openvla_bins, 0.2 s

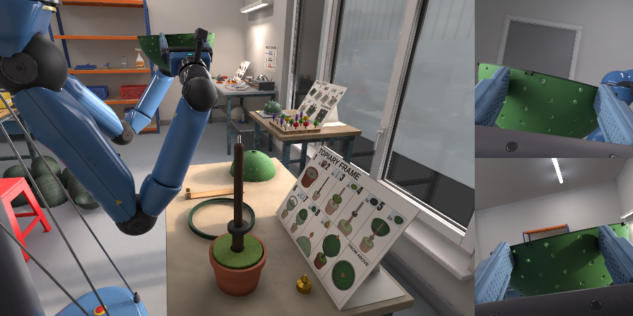R -145 -314 726, -28 -78 56, 94 -12 31, 94. L -221 -396 923, 30 -14 -94, -94 12 -32, 94. Base. Camera 595, 1 -92 -39

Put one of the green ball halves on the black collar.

128 128 128 128 128 128 255 128 128 128 128 128 128 255 127 125 126
